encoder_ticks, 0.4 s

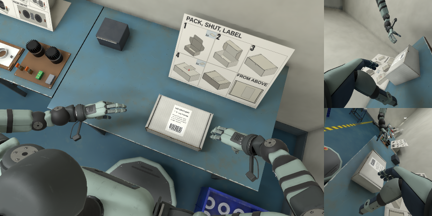R joints 159 35 -24 124 -18 -33 -102, 363 -284 974, 1 0 -100, 25 97 1, 81, tips 13 -11 103, 18 89 104, 3 90 105, -11 90 102. L joints 46 86 80 137 -20 -9 -131, 339 135 925, 37 -57 -73, -41 61 -68, 81, tips 13 11 103, 20 -89 104, 5 -89 105, -8 -34 55. Torso joints 745. Base. Camera 173 -127 1777, 28 11 -95, 36 -93 -1
3862,2446,1773,3462,1846,1674,882,81,13,-11,103,18,89,104,3,90,105,-11,90,102,2575,3031,2961,3606,1818,1945,554,81,13,11,103,20,-89,104,5,-89,105,-8,-34,55,745,0,0,2048

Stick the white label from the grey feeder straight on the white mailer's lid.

3875,2451,1750,3450,1844,1656,875,81,13,-11,104,18,88,104,3,90,105,-11,90,102,2576,3030,2961,3606,1818,1946,554,81,13,11,103,20,-88,104,5,-89,105,-8,-34,56,745,0,0,2048
